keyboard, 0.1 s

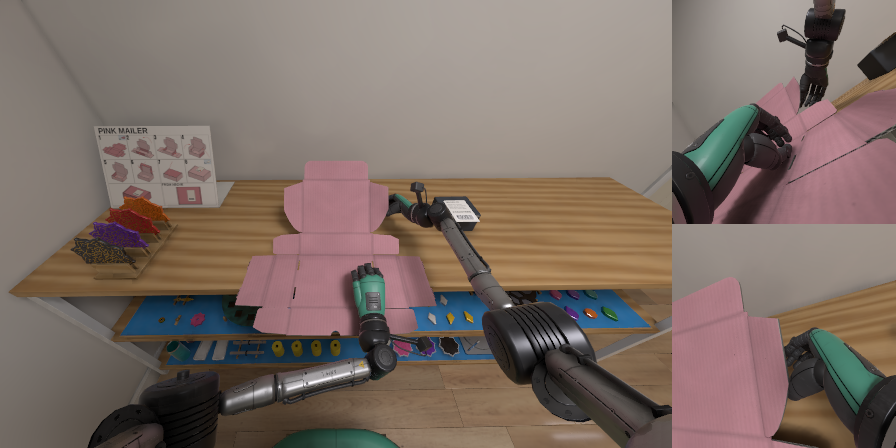R 132 472 592, -82 54 19, 22 -1 98, 26, tips 15 26 125, 21 67 125, 4 68 125, -12 68 122, -27 70 109. L 95 529 367, -2 58 82, 0 82 -58, 2, tips 15 -42 122, 21 -59 125, 4 -59 126, -12 -59 122, -28 -61 109. Base. Head 0 37. Camera 547, 0 67 74, 100 0 0

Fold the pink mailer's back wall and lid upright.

L> z15 thumb 0 1 0
